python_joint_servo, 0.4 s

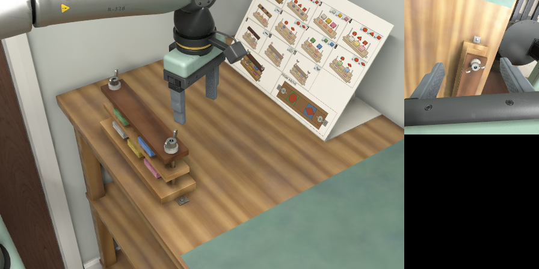R joints 45 12 37 88 -7 82 63, 494 -114 1079, 0 0 -100, -94 -33 0, 80. Torso joints 398. Camera 90 -766 1662, 41 64 -65, 84 -54 0
arm.servo_j([0.781, 0.217, 0.643, 1.528, -0.128, 1.436, 1.100])
arm.gripper.move(0.080)
torso.move(0.398)

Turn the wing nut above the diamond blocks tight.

finish()
